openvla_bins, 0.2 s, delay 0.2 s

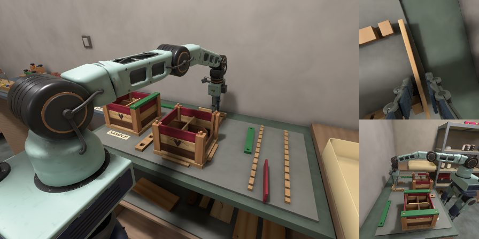R 203 -45 1017, 9 81 58, 50 -54 68, 26. Base. Camera 496, -1 -88 -48

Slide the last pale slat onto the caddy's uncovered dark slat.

128 128 128 128 128 128 12 128 128 128
